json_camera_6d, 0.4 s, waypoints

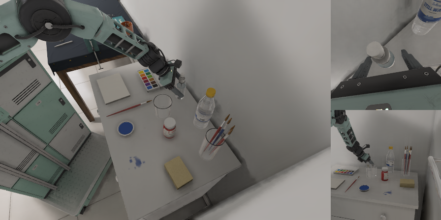R 76 -105 790, 64 51 57, -13 81 -57, 84. Camera 646, 1 -58 -81
{"arm": {"position": [0.076, -0.105, 0.790], "rotation": [0.753, -0.297, -0.587, -0.128, 0.809, -0.574], "gripper": 0.084}}

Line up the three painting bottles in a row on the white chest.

{"arm": {"position": [0.076, -0.106, 0.790], "rotation": [0.753, -0.303, -0.585, -0.127, 0.805, -0.580], "gripper": 0.044}}
